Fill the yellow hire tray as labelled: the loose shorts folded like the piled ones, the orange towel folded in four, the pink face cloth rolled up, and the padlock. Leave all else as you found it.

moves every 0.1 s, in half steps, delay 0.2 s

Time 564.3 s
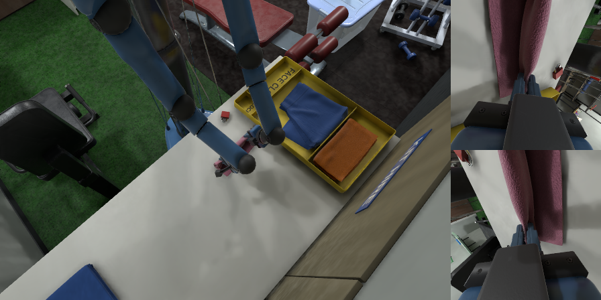C566 R488791369458580542556560443011e456707386 L516792398455580540444440557011e518697433

R503500497499500498500 L503500497499500498500e502492490
R505500495497500497517 L503500495497500495506e492520517
R505500495495500495500 L505500495495500495500e487534530
R505498495493500494507 L505498495495500495506e485536536
R506498493493500494500 L508498494494500492500e483534535
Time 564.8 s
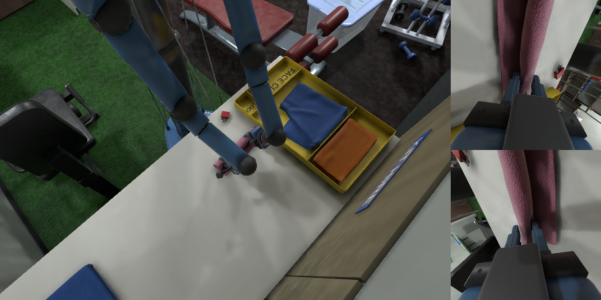C566 R489792368459582541558558442028e456707386 L518792396457582538442442558028e518696433

R508498492492500492506 L508498492492500492507e484530533
R508498492490500489500 L508498492490500491500e484526531
R508498492490500489507 L508498492490500489506
R511498490488500489500 L509498490488500489500
R511500488487500487506 L511500490486500488507
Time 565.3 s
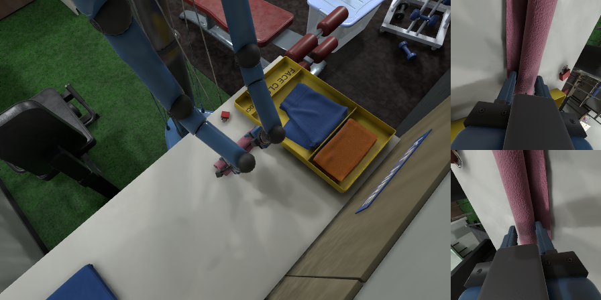C566 R491791366465587535561549438047e451711390 L520791394463587532439451562047e514704442

R513500489487500487500 L513500489487500487500
R513498487487500487500 L513498487485500484500
R512498486485500486500 L512498486485500486500
R511498488485500486504 L511500490487500487504
R511500490487500487500 L509500490487500487500
